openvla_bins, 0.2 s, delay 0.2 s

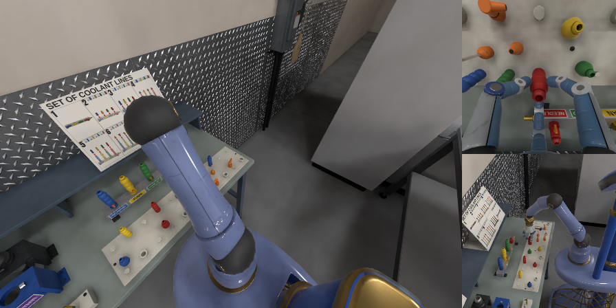R -199 96 818, 0 68 73, -94 26 -24, 30, tips 0 -23 147, 20 12 146, -20 11 146. Base. Camera 729, 0 -67 -74

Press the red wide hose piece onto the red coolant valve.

128 128 128 128 128 128 18 128 146 121 108 117 118 143 119 118 128 128 128
